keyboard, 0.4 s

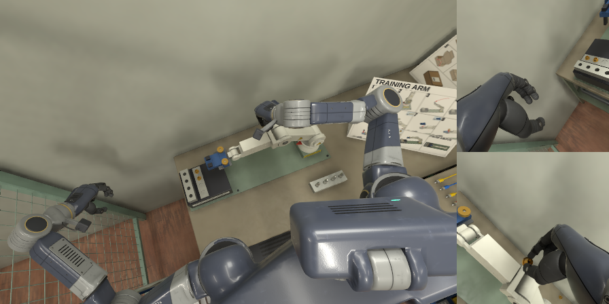R 41 707 403, 2 100 1, -54 0 84, 3, tips 16 34 124, 16 58 125, 7 45 63, -10 43 56, -22 42 51. L -510 705 147, 0 100 0, -10 0 -100, 34, tips 15 -22 124, 24 -71 125, 6 -71 125, -10 -40 66, -21 -39 60. Base. Camera 1065, -12 91 40, 99 13 0

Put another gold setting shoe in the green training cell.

R> a85 f16 s38 x3
